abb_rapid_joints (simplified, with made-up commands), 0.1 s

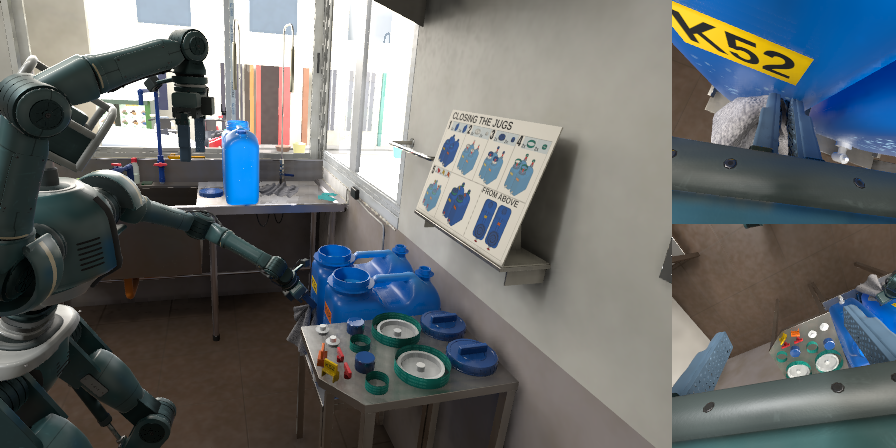R joints 162 2 -127 61 -16 108 -134, 352 -24 1316, 0 0 -100, 0 100 0, 110. L joints 53 46 -75 68 -149 46 67, 629 401 720, 61 25 -75, 38 -93 -1, 9. Torso joints 344. Base. Camera 600 -972 1482, 7 95 -32, 100 -5 6
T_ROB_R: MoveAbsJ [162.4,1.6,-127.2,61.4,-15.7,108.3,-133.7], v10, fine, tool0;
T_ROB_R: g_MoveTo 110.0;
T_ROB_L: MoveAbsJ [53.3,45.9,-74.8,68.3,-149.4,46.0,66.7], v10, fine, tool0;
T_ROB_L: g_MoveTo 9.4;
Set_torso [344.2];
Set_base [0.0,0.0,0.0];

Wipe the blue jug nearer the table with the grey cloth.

T_ROB_L: MoveAbsJ [56.2,49.1,-73.3,73.8,-146.6,50.6,64.4], v300, fine, tool0;
T_ROB_L: g_MoveTo 5.1;
Set_base [0.2,0.0,0.0];
